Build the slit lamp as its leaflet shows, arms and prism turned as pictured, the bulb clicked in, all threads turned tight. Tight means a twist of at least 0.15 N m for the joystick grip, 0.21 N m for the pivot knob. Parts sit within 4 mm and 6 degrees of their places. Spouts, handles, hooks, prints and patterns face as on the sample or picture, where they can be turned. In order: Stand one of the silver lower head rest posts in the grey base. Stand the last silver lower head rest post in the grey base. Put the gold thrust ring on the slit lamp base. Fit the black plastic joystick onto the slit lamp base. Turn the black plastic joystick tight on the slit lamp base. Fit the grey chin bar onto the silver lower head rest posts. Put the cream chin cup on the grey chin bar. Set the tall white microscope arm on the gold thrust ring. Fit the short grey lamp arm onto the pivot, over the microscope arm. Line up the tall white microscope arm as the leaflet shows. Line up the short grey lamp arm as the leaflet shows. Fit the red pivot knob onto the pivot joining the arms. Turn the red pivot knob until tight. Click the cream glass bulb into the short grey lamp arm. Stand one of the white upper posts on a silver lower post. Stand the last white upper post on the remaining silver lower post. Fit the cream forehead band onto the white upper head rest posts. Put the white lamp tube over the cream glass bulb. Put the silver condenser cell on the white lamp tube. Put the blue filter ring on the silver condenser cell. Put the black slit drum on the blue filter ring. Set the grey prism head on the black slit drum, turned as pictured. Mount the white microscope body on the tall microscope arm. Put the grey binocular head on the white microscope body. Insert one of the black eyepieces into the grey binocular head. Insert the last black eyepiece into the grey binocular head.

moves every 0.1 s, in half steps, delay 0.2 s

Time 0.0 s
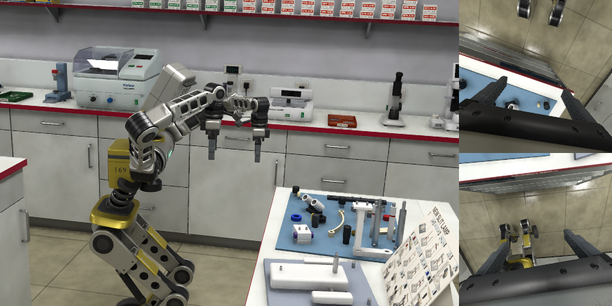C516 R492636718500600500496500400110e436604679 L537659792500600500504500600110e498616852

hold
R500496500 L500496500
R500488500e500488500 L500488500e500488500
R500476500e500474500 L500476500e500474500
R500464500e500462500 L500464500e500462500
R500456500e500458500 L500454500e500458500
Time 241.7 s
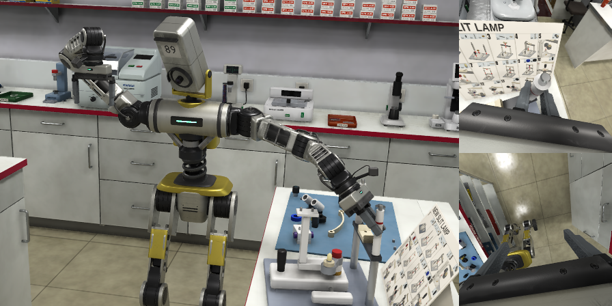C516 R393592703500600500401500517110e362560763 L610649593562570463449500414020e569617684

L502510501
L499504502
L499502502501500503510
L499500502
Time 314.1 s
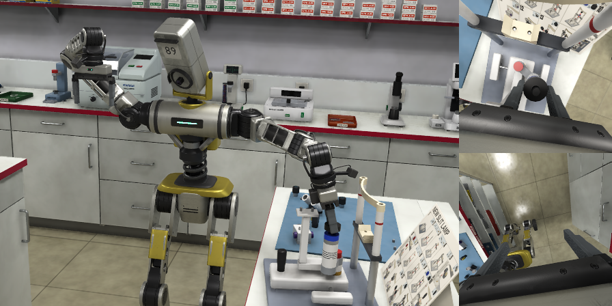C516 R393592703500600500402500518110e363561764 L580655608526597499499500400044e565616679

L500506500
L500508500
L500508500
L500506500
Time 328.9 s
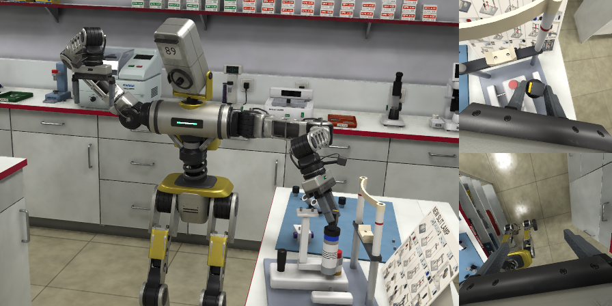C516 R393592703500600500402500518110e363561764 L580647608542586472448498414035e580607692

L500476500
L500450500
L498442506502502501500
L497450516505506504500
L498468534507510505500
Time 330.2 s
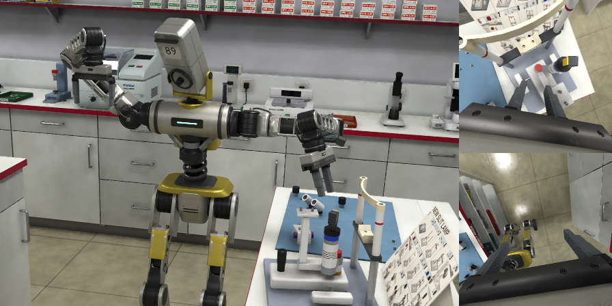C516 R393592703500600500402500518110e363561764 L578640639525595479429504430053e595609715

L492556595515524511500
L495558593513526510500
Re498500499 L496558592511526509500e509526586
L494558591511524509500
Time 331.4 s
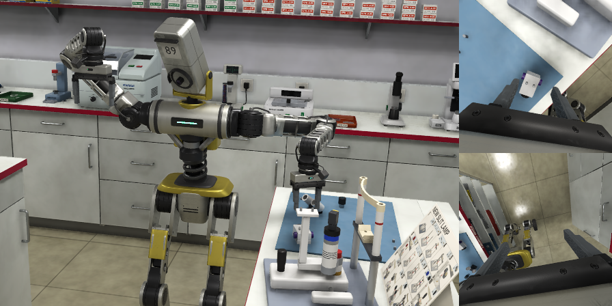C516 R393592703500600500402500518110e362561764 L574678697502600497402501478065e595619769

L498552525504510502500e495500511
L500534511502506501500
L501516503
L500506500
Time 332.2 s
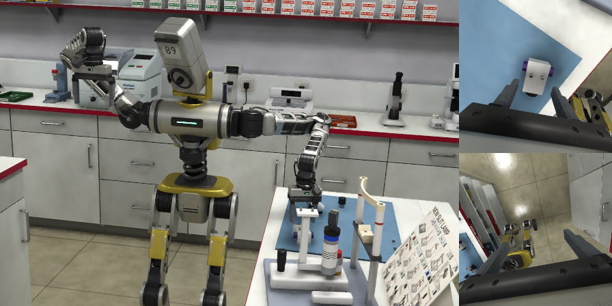C516 R393592703500600500402500518110e362561764 L574691706500600501401500490065e593618773

L501536498
L500542500
L500538500498498499500
L500536500e504506491
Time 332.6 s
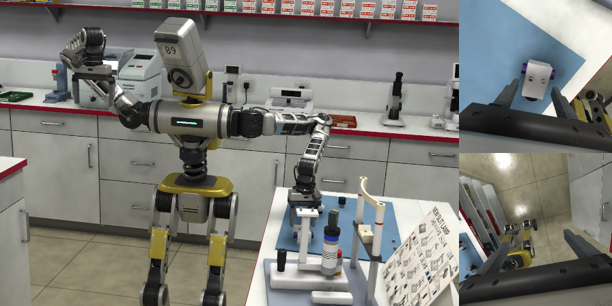C516 R393592703500600500402500518110e362561764 L574697706500600501401500490065e594618771

L500534500500500500500e504510491
L500522500
hold
hold
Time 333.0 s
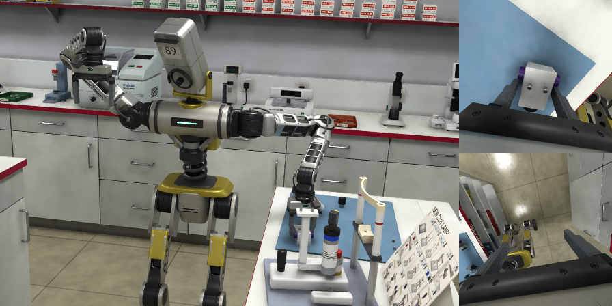C516 R393592703500600500402500518110e362561764 L574704706500600500401500489065e595620768

L500498500500500500460
L500500500500500500460
L500500500500500500460
L500500500500500500490
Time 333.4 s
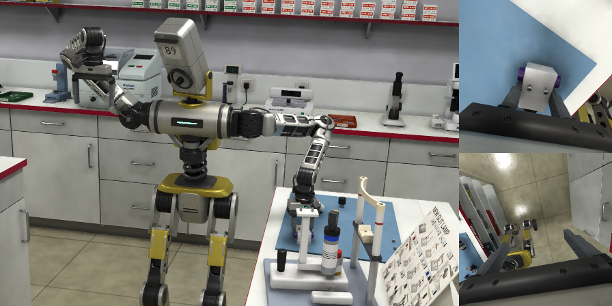C516 R393592703500600500402500518110e362561764 L574704706500600500401500489049e595620768

L500500500500500500490
L500500500500500500490
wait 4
L500484500
L500466500500502500500
L500448496500512500500
L498436488500524500500e497492507
L498426475500534500500e503496499
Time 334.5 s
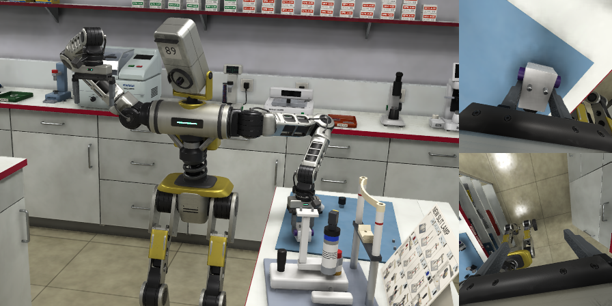C516 R393592703500600500402500518110e362561764 L574699706500600500400500491049e594618770

L497424462499538502500e509498480
L494430447499538502500e516498457
L494436437500538500500e520500437
L492440431500538500500
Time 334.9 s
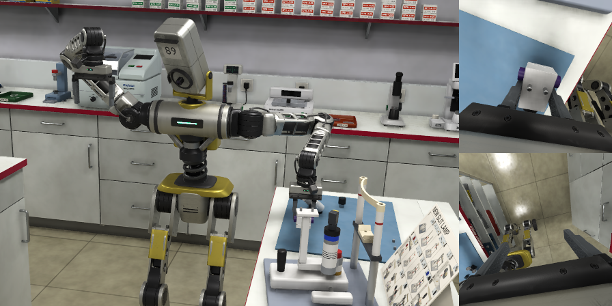C516 R393592703500600500402500518110e362561764 L574684700499600500401499516049e596617766

L493442430500538500500
L493444430500538500500
L492444431500538500500
L492442431498538499500
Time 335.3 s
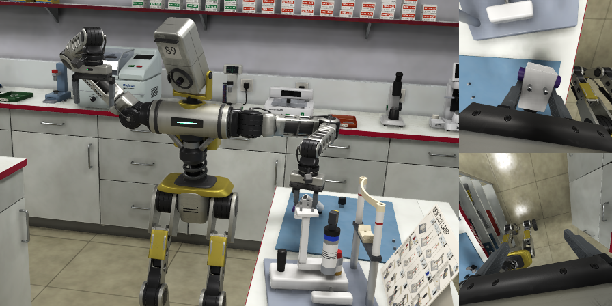C516 R393592703500600500402500518110e362561764 L572671685499600500410499543049e600616750

L492440431497538501500
L492440433499538502500
L492440433500538500500
L490440433498538499500
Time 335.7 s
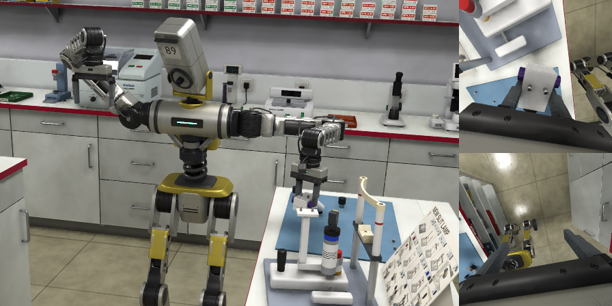C516 R393592703500600500402500518110e362561764 L570658671499600500426499567049e600613734

L490440433498538499500
L491444431498538499500
L492448427498538499500
L491452424498538499500e467468429
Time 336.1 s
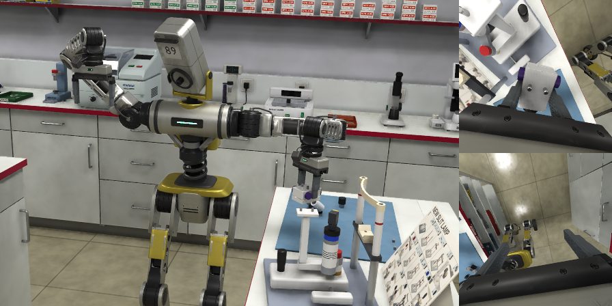C516 R393592703500600500402500518110e362561764 L568646656499600500447499585049e596609718

L490458422498538499500e463468430
L491464420498538499500
L491476420501538498500
L491488424499534497500
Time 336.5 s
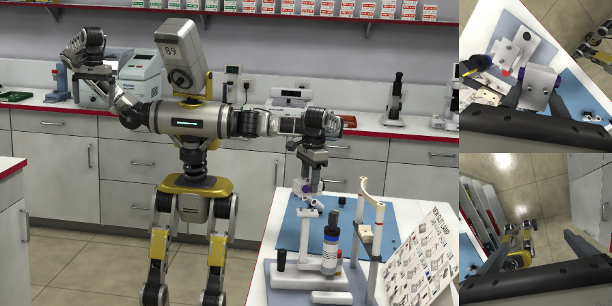C516 R393592703500600500402500518110e363561764 L566636640499600500473500596049e588603702

L493502436498528499500
L497520457498522499500
L499532476500516500500
L500526489500508500500
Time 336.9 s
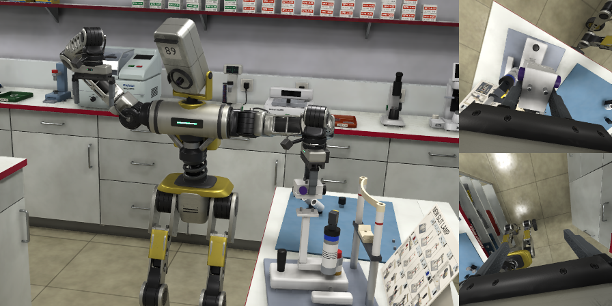C516 R393592703500600500402500518110e363561764 L564634625499600500497500600049e579601692

L500512496
L498504499
hold
hold
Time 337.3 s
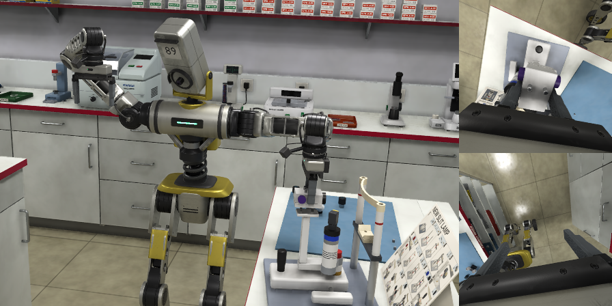C516 R393592703500600500402500518110e363561764 L564639623500600500502500600049e578602691

L502500501
hold
hold
L499500502498502499500
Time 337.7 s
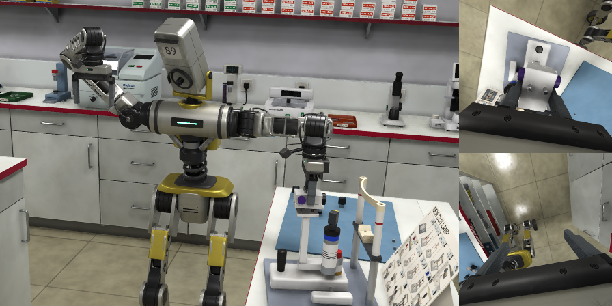C516 R393592703500600500402500518110e362561764 L564639623500600500502500600049e578602691

L499502502
L499502502498500499500
hold
L500502500
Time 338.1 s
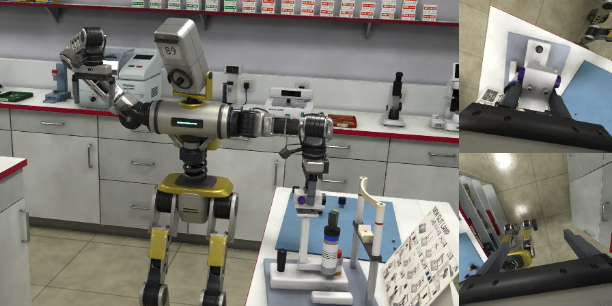C516 R393592703500600500402500518110e363561764 L564640623500600499503501600049e579603692

L500506500
L500508500
L500508500
L500508500
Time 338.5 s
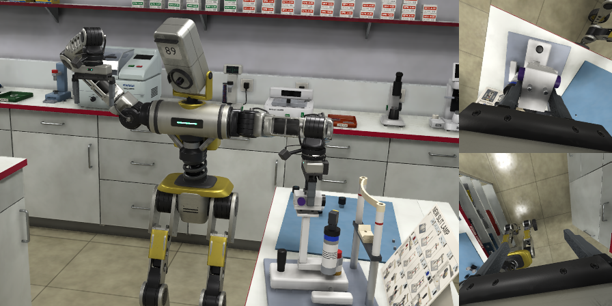C516 R393592703500600500402500518110e363561764 L564641623500600499503501600049e579603692

L500508500
L500508500
L500506500
L500506500
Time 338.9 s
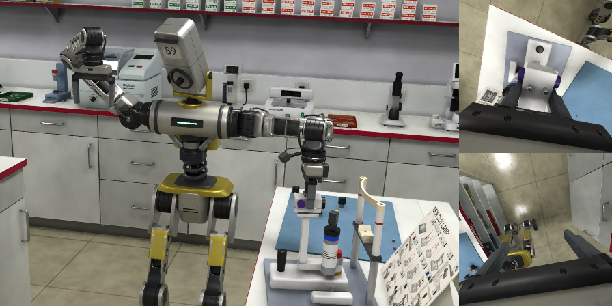C516 R393592703500600500402500518110e363561764 L564643623500600499503501600049e580604692

L499506497500498500500
hold
hold
hold
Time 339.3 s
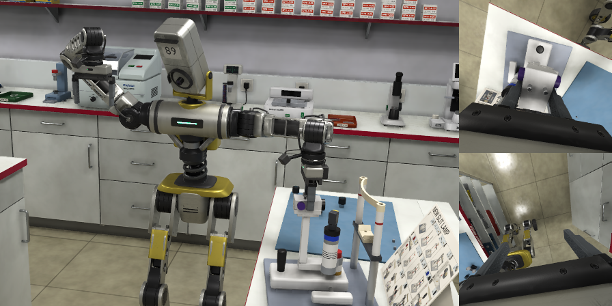C516 R393592703500600500402500518110e363561764 L564644623500600499502501600049e579604692

L500502500500500500510
L500500500498502499500
hold
hold
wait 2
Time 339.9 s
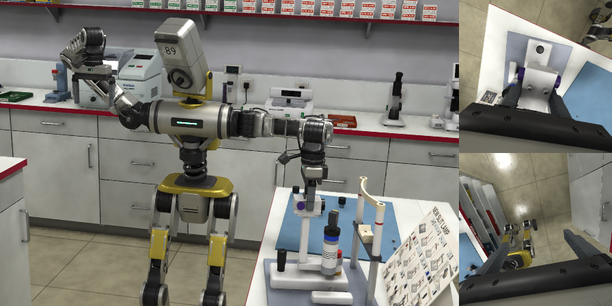C516 R393592703500600500402500518110e362561764 L564644623500600499503501600059e580604692

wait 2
L500482500
L500464500
L499446502500498500500
L501442503502496501500
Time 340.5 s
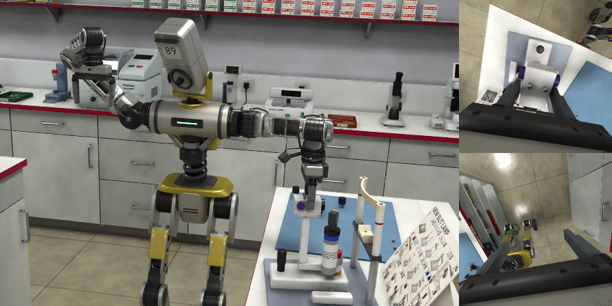C516 R393592703500600500402500518110e363561764 L564640623500600499503501600059e579603692

L501448507502492501500
L502462512500490500500
L501480509
hold
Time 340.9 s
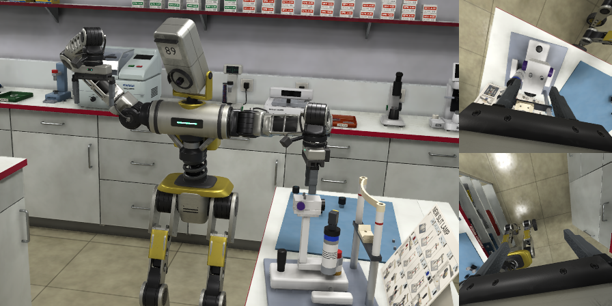C516 R393592703500600500402500518110e363561764 L564630624500600499497501600059e578599691

L500500500
hold
hold
B493500500
B482500500
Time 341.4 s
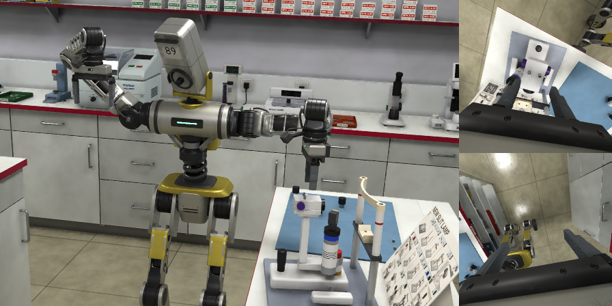C516 R393592703500600500402500518110e363561764 L564629625500600499497501600059e578599691

B468500501
B455500501
B446500501
B440500501
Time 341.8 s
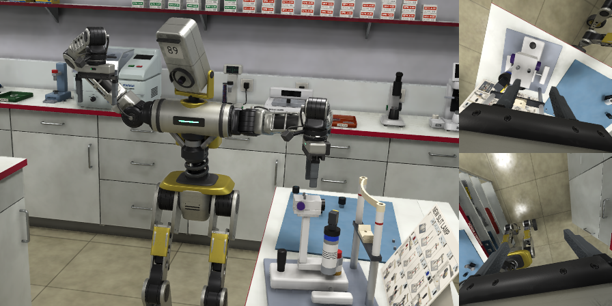C516 R396592714500600500402500518110e365561775 L567629636500600499496501600059e580599703

B437500501
B436500501
B439500501
B446500501
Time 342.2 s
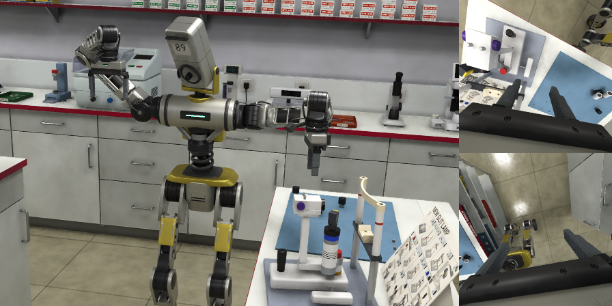C516 R401592741500600500402500518110e369561801 L572629663500600499496501600059e585599730

B455500501
B465500501
B478500501
B491500500
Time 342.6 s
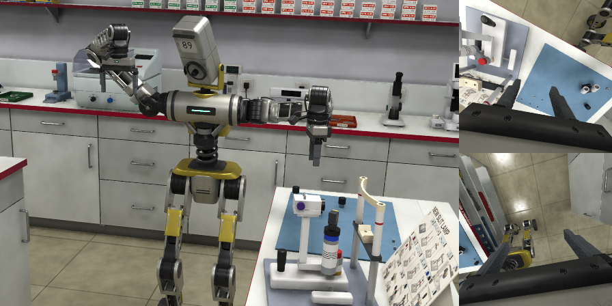C516 R404592761500600500402500517110e373561821 L576629684500600499496501600059e589599750

hold
hold
hold
hold
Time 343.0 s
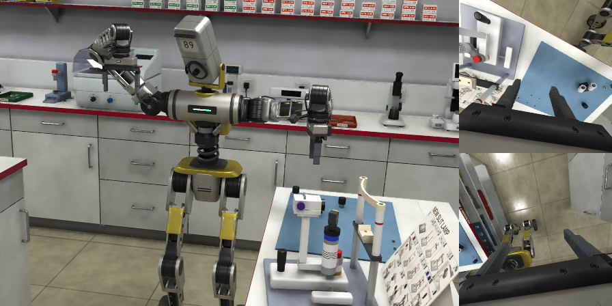C516 R405592762500600500402500517110e373561823 L576629685500600499496501600059e589599752

hold
hold
L504514521501496503500
L509528545503494503500
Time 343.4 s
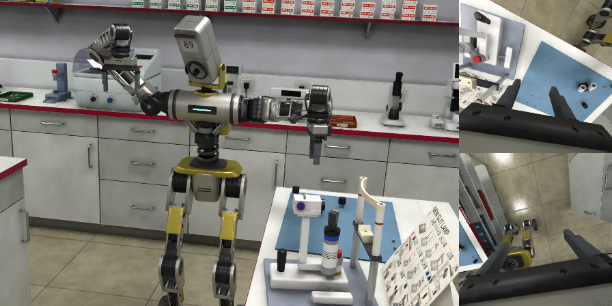C516 R405592762500600500402500517110e373561823 L576629686500600499496501600059e589599752

L514544569504490506500
L516552585505488509540
L517556592505486509540
L516556594506486507530
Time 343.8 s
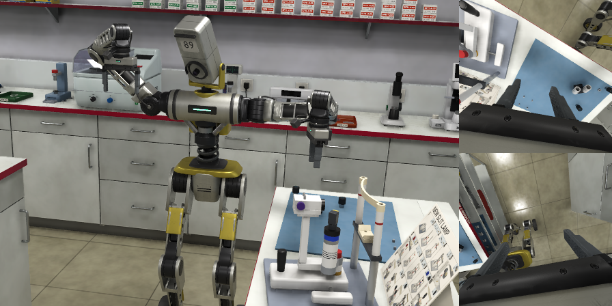C516 R405592763500600500402500517110e373561823 L579637699496600501489498599076e600605764

L516556596507486505500
L515554598507486505500
L515552598505486504500
L515550598504486502500
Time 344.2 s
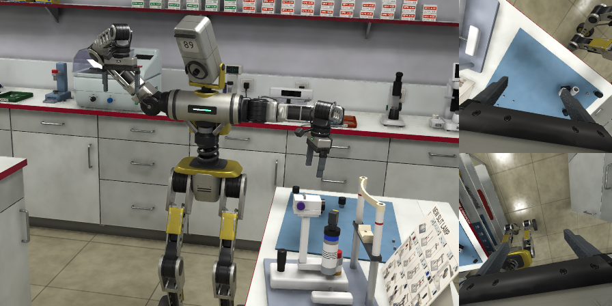C516 R405592763500600500402500517110e373561823 L582649719492600504479494598106e608611784

L515552598502486501500e508520603
L517554597501486498500e501520605
L519554593499486497500e493516608
L522556592500488496500e485510607
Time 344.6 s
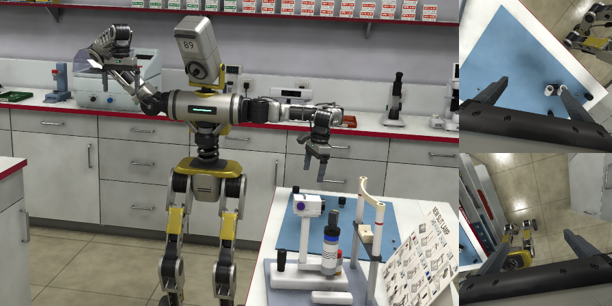C516 R405592763500600500402500517110e373561823 L586660740492600504469493595106e611615806

L525560589501488494500e477512603
L527562585499486493500
L525566578497486492500
L523568569497488492500
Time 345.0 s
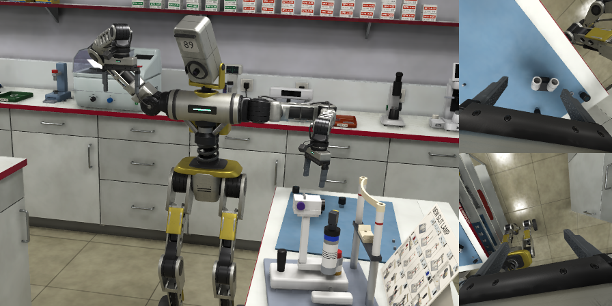C516 R405592763500600500402500517110e373561823 L591673759495600503459496591106e606617829

L517564546498490495500e476502546
L511554526497492497500e485506524
L505534509e494506508
L501516503e499502502
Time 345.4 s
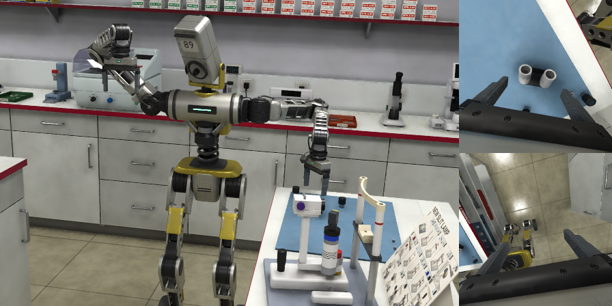C516 R405592763500600500402500517110e373561823 L594687770499600500452500588106e601617840

Le501502498
L500502500
hold
hold
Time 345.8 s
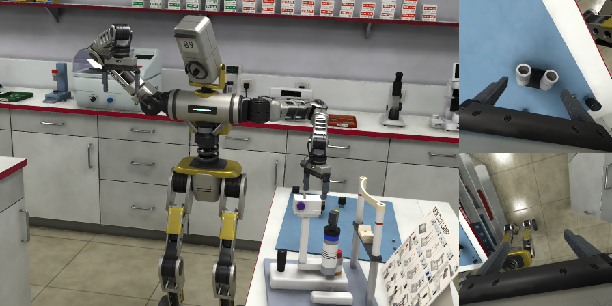C516 R405592763500600500402500517110e373561823 L595689770500600500452500588106e601618841

L501518498501500498500
L499536497
L498542499
L500540500e505510489
L500538500e504512491
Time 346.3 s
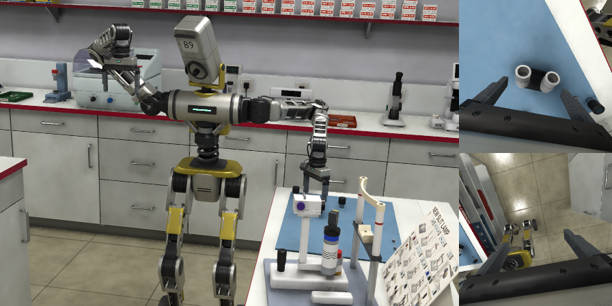C516 R405592763500600500402500517110e373561823 L594694770500600500452500588106e602618838

L501534498e504510491
L500520500
hold
hold
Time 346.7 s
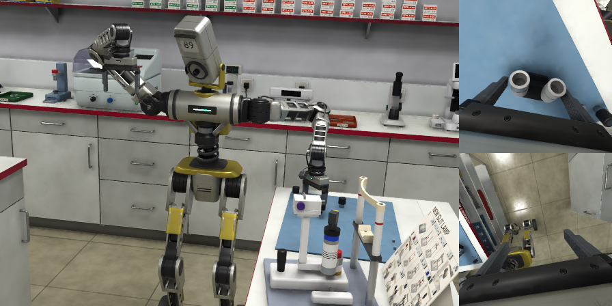C516 R405592763500600500401500517110e373561823 L595702770500600500452500588106e603620836

L500500500500500500460
L500500500502500501460
L500500500500500500460
L500500500500500500490
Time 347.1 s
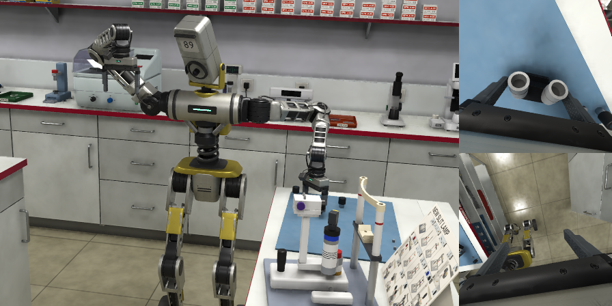C516 R405592763500600500402500517110e373561823 L595702770500600500452500588090e603620836

L500500500500500500490
L500500500500500500490
hold
hold
hold
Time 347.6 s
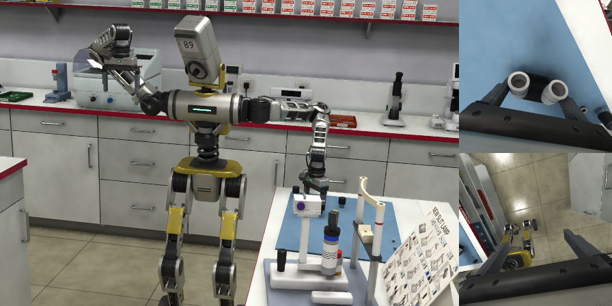C516 R405592763500600500402500517110e373561823 L595702770500600500452500588090e603620836

hold
L500484500
L500468500500502500500
L498454499500508500500
L500448500500514500500e493494512
L500464500
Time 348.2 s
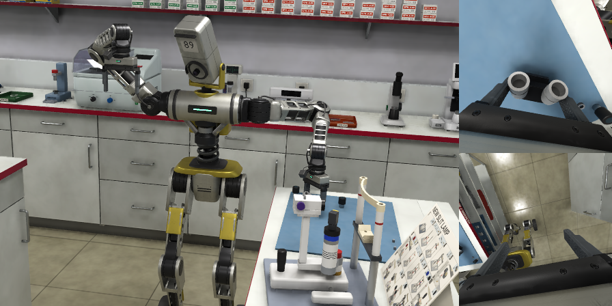C516 R405592763500600500402500517110e373561823 L594696770500600500454500589090e602618838

hold
hold
L500498500
B501500500
B508500500
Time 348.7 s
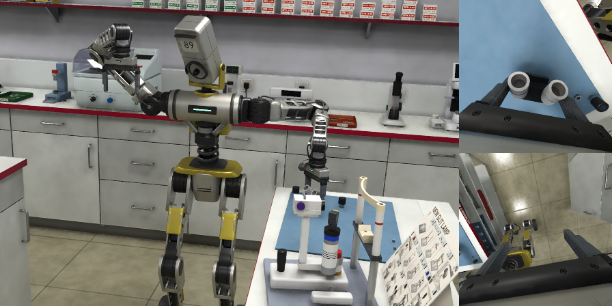C516 R405592763500600500402500517110e373561823 L594692770500600500458500591090e602618839

B521500500
B536500499
B548500499
B556500499
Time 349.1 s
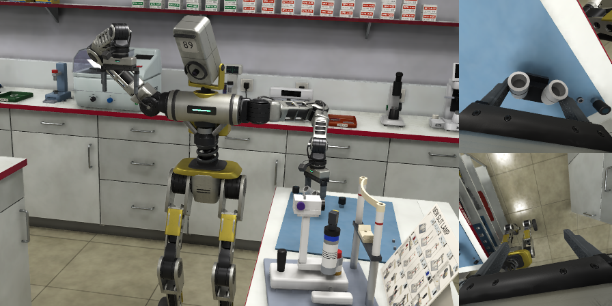C516 R404592755500600500402500517110e372561815 L593692762500600500458500591090e600618831

B560500500
B560500499
B556500499
B547500499
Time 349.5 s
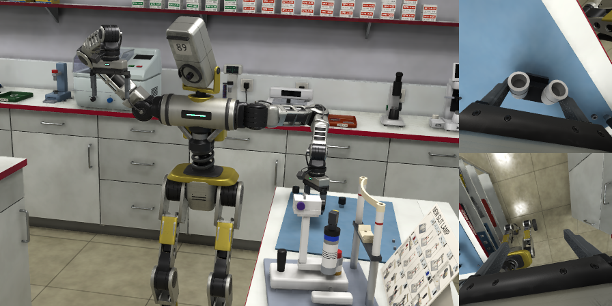C516 R399592730500600500402500518110e368561791 L589692737500600500458500591090e596618806

B535500500
B521500500
hold
hold
